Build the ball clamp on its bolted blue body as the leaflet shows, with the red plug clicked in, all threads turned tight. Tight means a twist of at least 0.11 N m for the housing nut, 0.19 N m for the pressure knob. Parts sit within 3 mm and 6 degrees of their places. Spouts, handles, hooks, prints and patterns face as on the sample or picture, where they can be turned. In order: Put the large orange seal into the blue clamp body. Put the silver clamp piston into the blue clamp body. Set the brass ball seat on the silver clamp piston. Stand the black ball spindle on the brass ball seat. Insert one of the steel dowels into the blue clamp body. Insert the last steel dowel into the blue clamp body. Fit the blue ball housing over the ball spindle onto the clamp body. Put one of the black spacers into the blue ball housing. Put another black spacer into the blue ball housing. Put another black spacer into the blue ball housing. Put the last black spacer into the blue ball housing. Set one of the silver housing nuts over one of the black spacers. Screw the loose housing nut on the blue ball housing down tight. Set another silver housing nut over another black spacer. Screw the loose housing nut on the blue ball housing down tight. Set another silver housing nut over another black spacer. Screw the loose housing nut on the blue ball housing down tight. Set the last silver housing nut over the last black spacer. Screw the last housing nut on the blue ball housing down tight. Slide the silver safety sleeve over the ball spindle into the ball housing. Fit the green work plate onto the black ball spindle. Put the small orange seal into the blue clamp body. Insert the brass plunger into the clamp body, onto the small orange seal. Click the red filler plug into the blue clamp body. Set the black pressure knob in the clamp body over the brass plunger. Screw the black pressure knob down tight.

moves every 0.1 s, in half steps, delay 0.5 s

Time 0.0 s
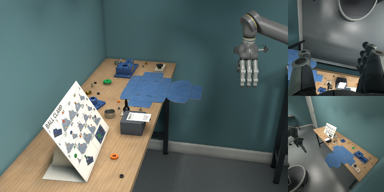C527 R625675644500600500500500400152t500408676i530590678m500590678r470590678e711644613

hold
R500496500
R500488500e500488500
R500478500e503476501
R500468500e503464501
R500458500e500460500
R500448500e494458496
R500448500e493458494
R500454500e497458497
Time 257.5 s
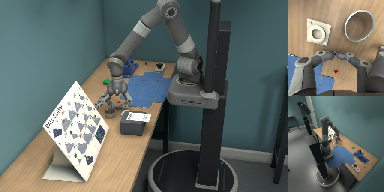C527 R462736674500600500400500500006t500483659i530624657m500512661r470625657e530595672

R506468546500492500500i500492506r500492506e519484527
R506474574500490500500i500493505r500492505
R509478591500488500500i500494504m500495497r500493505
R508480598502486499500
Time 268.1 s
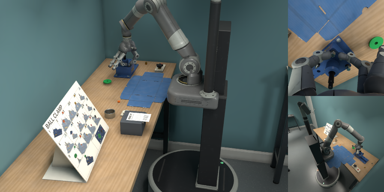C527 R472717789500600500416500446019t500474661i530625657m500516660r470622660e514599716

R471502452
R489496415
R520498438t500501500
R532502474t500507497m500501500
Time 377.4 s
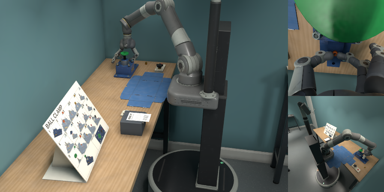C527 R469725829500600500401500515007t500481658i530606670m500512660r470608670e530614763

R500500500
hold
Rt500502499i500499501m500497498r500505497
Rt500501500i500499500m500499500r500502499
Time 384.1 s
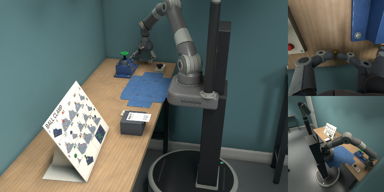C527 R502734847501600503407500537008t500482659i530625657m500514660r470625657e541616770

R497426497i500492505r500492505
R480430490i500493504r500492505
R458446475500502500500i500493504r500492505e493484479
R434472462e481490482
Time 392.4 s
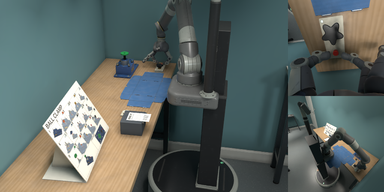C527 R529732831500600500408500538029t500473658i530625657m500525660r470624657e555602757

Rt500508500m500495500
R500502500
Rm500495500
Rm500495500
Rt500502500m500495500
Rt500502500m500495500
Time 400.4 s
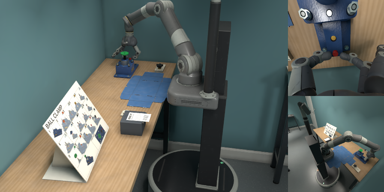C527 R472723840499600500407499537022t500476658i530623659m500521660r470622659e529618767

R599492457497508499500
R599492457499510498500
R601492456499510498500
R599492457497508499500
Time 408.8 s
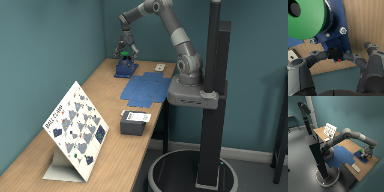C527 R469718829503600500417503555043t500465659i530595676m500532659r470596676e527613760

Rt500501500i500508493
R500494500r500504497
R500480500r500501499
R502468499i500501499
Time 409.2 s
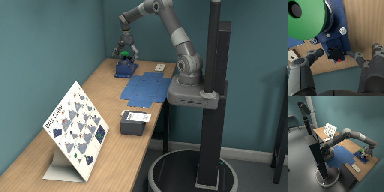C527 R469718829503600500417503555079t500448675i530614665m500550678r470614665e527612760

R503464497
R506470489501498502500
R511484477499498503500
R516496468499498503500
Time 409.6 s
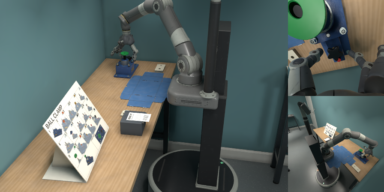C527 R469717829503600500417503555080t500447676i530624658m500550678r470625657e527612760

R516502468500498504500
R515508475
R511514486
R505520496
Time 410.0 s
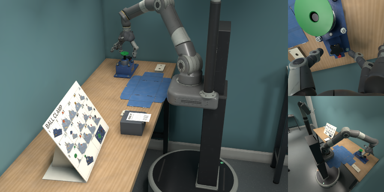C527 R470710827502600500416502555079t500447676i530624657m500550678r470624657e529609757

R504518500
R508512503
R506506508
R504502514m500499500
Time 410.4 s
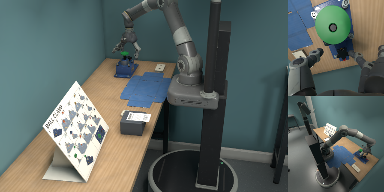C527 R474711821500600500416500554079t500447676i530624657m500550678r470625657e533604753

R508500523500500500500
R514500526
R523502527
R532502521m500498501
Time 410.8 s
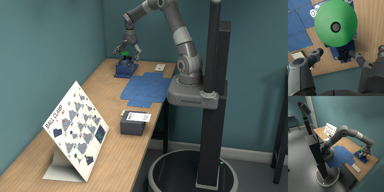C527 R475715821500600500416500554080t500448676i530624657m500551678r470625657e533604753

R536500512
R538500500m500495500
R536500488
R531500477m500492500
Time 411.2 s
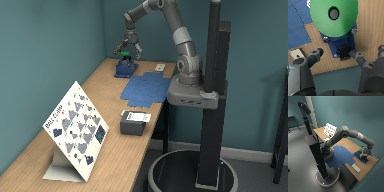C527 R476715826500600500415500553081t500448676i530624657m500552678r470625657e533606755

R520500467m500490500
R508500461m500489500
R496502458m500490499
R485502463m500493499
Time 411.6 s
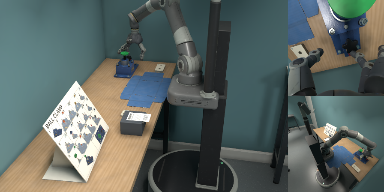C527 R484715828500600500415500553084t500448676i530624657m500555679r470625657e536605755

R477502469m500496499
R468500479m500499500
R465500490m500502500
R463500502m500504501
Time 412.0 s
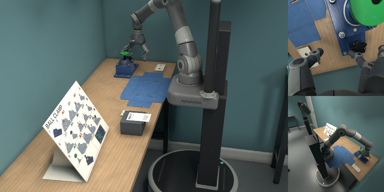C527 R488715821500600501416499554078t500448676i530624657m500549679r470625657e540601751

R466502513m500506501
R473502523m500508501
R482502533m500511501
R492504541m500513501
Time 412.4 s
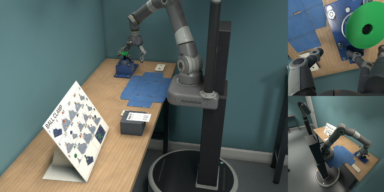C527 R482715816500600500416500554072t500447676i530624657m500543677r470625657e538599748

R508504545m500512500
R518502540m500508500
R525500530
R532500521m500502500
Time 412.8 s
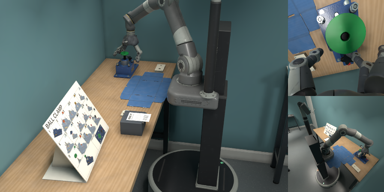C527 R475715818500600500415500553071t500447676i530624657m500542678r470625657e534602751

R537500509m500499500
R537500498m500497500
R534500487m500495500
R528500476m500493500
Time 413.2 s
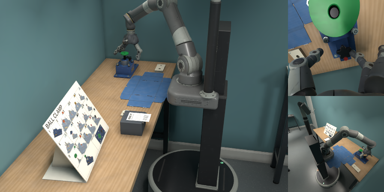C527 R477715826500600500415500553084t500447676i530624657m500555678r470625657e533606755

R520500467m500490500
R508500459m500486500
R492502455m500484500e508488483
R478502457m500488499
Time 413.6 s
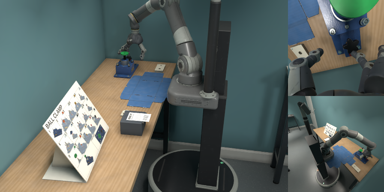C527 R484716827500600500415500553087t500448676i530624657m500558678r470625657e536605755

R472502469m500493499
R467502480
R463502491m500501500
R464502503m500504501
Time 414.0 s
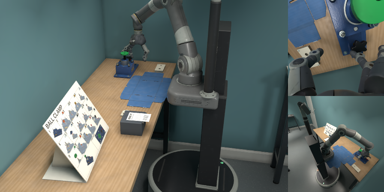C527 R488715821499600501416499555081t500448676i530624657m500552678r470625657e539600751

R467502515m500506501
R474502525m500508502
R483502534m500512502
R496502544m500514502
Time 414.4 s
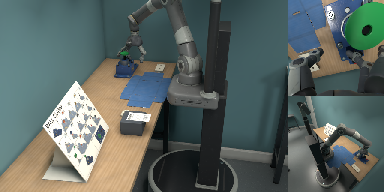C527 R482716815500600500416500554071t500448676i530624657m500542677r470625657e538600748

R510504546m500513501
R520502539m500509500
R529500529
R533500520m500502499
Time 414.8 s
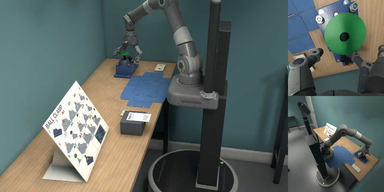C527 R475715818500600500415500553069t500447676i530624657m500540677r470625657e534603751

R536500507m500499499
R536500497m500496500
R533500485m500495500
R526500475m500493500
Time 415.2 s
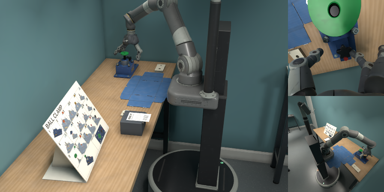C527 R477716826500600500415500553084t500447676i530624657m500555679r470625657e533606756

R517500466m500490500
R505500458m500486500
R492502453m500484500
R475504456m500487500
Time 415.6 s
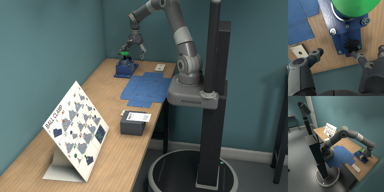C527 R484716827500600500415500553088t500448676i530624657m500558678r470625657e537605756

R468502469
R467502482
R464500494m500501500
R465502505m500503500
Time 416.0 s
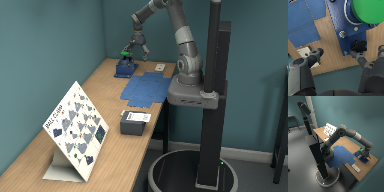C527 R488716821499600501417499555081t500448676i530624657m500553678r470625657e540601751

R467502515m500506500
R476502520m500509501
R488502517m500512501
R499502512m500514501
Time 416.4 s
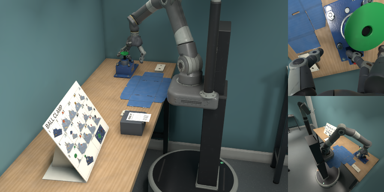C527 R482716816500600500416500554071t500448676i530624657m500542678r470625657e538600748

Rm500513501
Rm500510500
Rm500508500
hold
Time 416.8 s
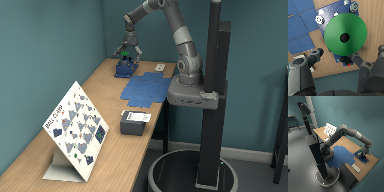C527 R475716817500600500415500553069t500447676i530624657m500540677r470625657e534603751

R498500510m500503500
R496500524
R501502535m500501500
R510502535m500500499
